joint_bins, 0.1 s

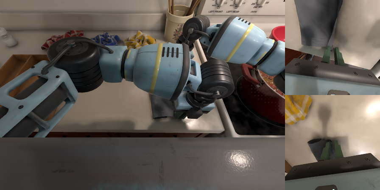R joints 99 30 -84 81 -88 76 -132, 565 -117 935, 0 31 -95, 0 -95 -31, 14. L joints 104 -14 -95 85 -95 93 -80, 337 -142 931, 1 11 -99, 0 -99 -11, 14. Torso joints 458. Base. Head 0 57. Camera 152 0 1360, 54 0 -84, 0 -100 0

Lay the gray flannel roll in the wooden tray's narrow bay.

131 129 128 129 128 133 129 47 130 129 130 129 129 129 128 46 128 128 128 128 128 128
